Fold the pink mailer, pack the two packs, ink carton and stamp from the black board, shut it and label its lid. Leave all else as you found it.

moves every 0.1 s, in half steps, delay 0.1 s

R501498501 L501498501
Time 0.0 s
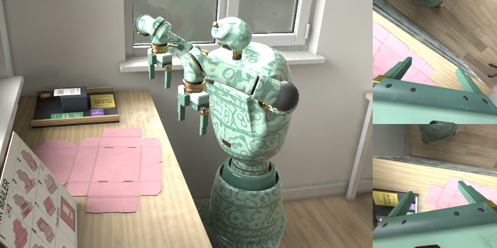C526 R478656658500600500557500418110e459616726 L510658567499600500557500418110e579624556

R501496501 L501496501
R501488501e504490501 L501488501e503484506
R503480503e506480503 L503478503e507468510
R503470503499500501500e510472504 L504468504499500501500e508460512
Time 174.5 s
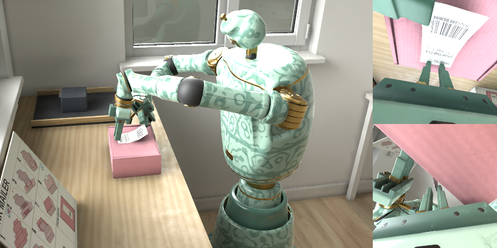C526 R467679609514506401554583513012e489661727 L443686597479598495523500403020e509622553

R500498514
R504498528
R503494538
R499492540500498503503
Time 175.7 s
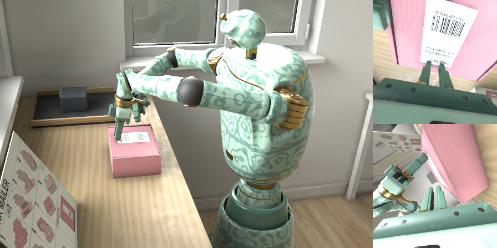C526 R458680620515529405517593531008e490652731 L443686597479598495523500403020e509622553

R473506508515492533500
R475508507515494531500
R480516504509496522500
R487522502505498513500
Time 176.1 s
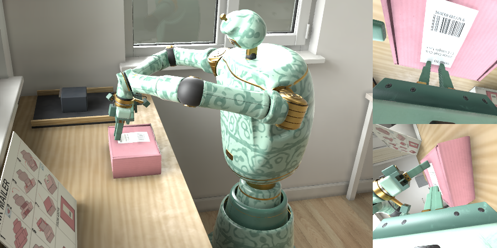C526 R453682622511542410493591541000e488651729 L443686597479598495523500403020e509622553

R493522502
R499518501
R500512500
R500508500
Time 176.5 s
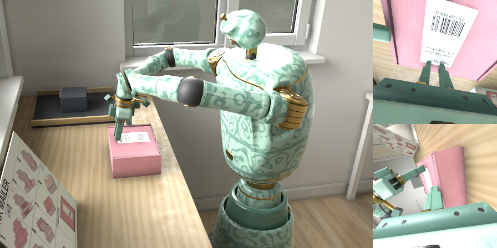C526 R451686622511543411490590542000e488652729 L443686597479598495523500403020e509622553

hold
hold
hold
L507508501500500497494
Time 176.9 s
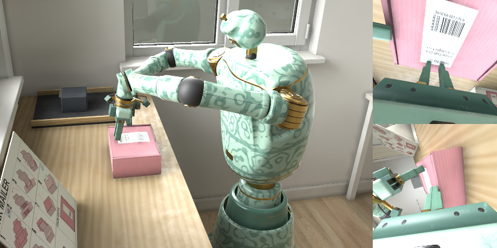C526 R451686622510543410490590542000e488652729 L443686597479598495523500403020e509622553

L516506504
L531506507
L548506510501500496500
L557506512501502493500
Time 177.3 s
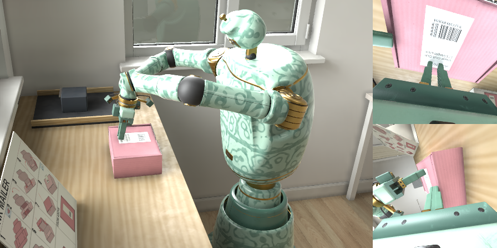C526 R451686622511543410490590542000e488652729 L448687598480598495524500403014e509620552

L554506512
L553506514501500493500
L554504512
L554504512501500493500
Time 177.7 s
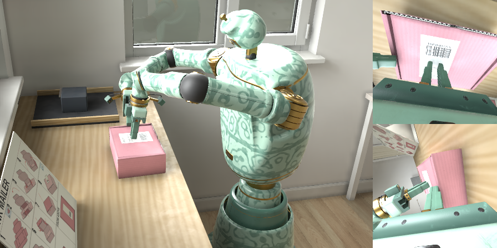C526 R452686622511543410490590542000e488652729 L461687601483599496523500403014e512615547

L550504511503500491516
L531504507504500484500
L513504504505500474531
L501504501505500477500
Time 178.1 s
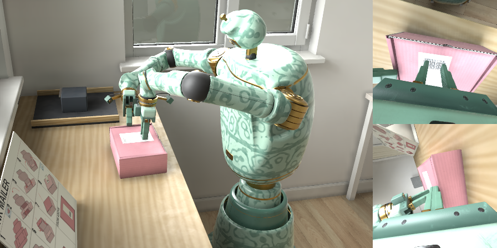C526 R452686622511543410490590542000e488652729 L468688603492600498523500403043e512614546

L493504499
L476504494500500497500
L456504489
L447504486
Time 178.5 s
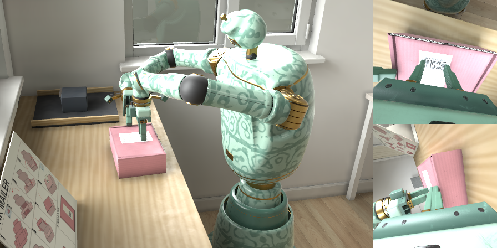C526 R451686622510543410490590542000e488652729 L463687602500600500523500403046e510619549

R500506500503500500500 L447504486
L449504488
L447504486
L446504488e494534533
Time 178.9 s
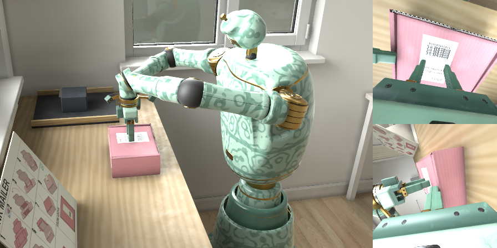C526 R451686622510543410489590542000e488652729 L454687600501600500522500403046e509623553

L449504488e493540537
L470504491499498501500
hold
L497506497
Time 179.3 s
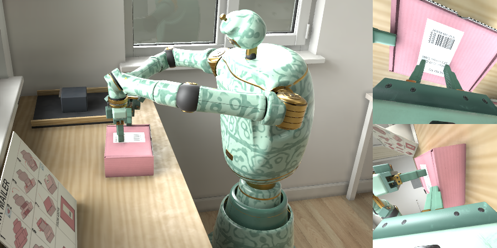C526 R451686622510543411490590543000e488652729 L446687598501600501523500403046e507629560

L497506497
R500500500500500500510 L498498496499500501506
R501482501 L501466487
R502464504501500499520 L508430474500500500506
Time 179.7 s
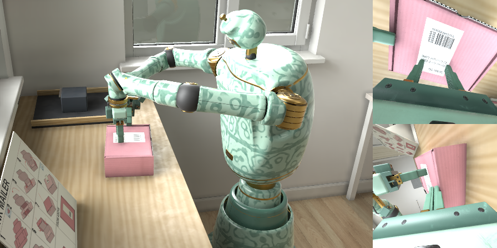C526 R451685622510543410490590542010e488651729 L446684596500600500523500403052e508627558

R502454510 L518432448
R499454516500500500510 L526452426500500500505
R498458523 L531464411
R498462528500500500510 L532468410500498500506
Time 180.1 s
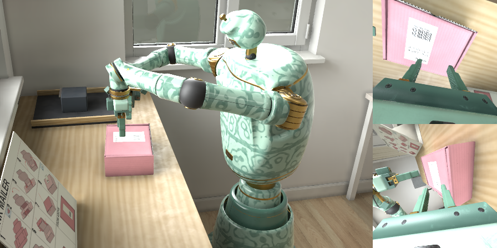C526 R451675626510544411490590543031e490648732 L451672582499600500523500403063e512619542

R498466534 L534470411
R498466534500498500510 L534468411500500497505
R497466533 L532470410
R496468534500500500509 L531470408500500497506
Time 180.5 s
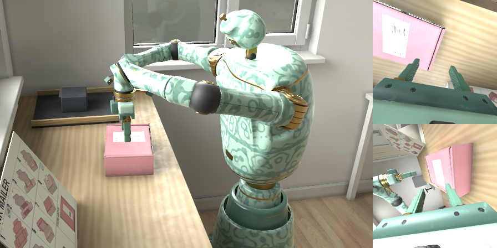C526 R450668633510544411490590543051e494644735 L458666562499600500523500403074e520615524

R498468534 L531470411500500500500
R500470533 L530472418
R501480520 L521482448
L508494483
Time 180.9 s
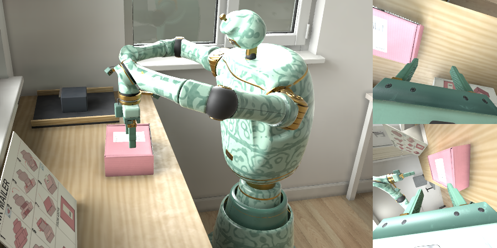C526 R450662639510544411490590543060e497642738 L463660545499600501523501403080e528613513

R499500501
hold
hold
hold
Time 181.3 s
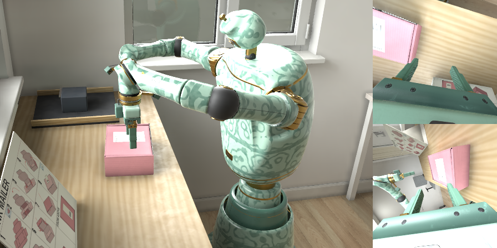C526 R450662640510544411490590543060e497642738 L463660545499600500523500403080e528613513

hold
hold
hold
hold
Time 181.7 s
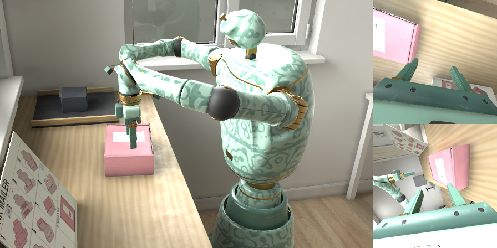C526 R450662640510544411490590543060e497642738 L463660545500600500523500403080e528613513

hold
hold
hold
hold
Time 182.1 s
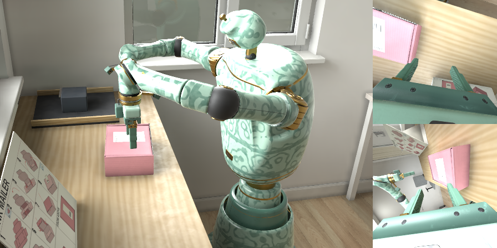C526 R450662640510544411490590543060e497642738 L463660545500600500523500403080e528613513

done
